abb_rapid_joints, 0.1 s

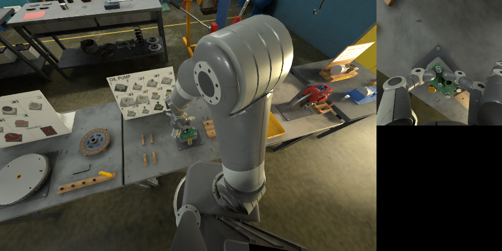R joints -50 19 -10 129 -4 37 47, 367 265 87, 0 0 -100, 94 -35 0, 14, tips 0 -20 158, 30 124 157, 0 17 160, -30 121 160. Torso joints 759. Base. Head 8 60. Camera 7 166 791, 50 7 -87, 14 -99 0
MoveAbsJ [-49.8,19.3,-9.8,129.1,-3.6,37.1,46.5], vmax, fine, tool0;
g_MoveTo 14.1;
Set_thumb [0.0,-20.0,158.0];
Set_index [30.3,124.3,157.4];
Set_middle [0.0,17.5,160.3];
Set_ring [-30.3,120.9,160.4];
Set_torso [758.5];
Set_base [0.0,0.0,0.0];
Set_head [8.0,60.0];

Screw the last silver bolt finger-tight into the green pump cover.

MoveAbsJ [-46.2,16.0,-8.7,129.9,-6.2,39.9,36.1], vmax, fine, tool0;
Set_thumb [0.0,-20.4,157.8];
Set_index [30.3,124.2,157.6];
Set_middle [0.0,17.3,160.4];
Set_ring [-30.3,124.6,157.6];
Set_base [0.1,0.1,0.0];
Set_head [8.0,59.9];
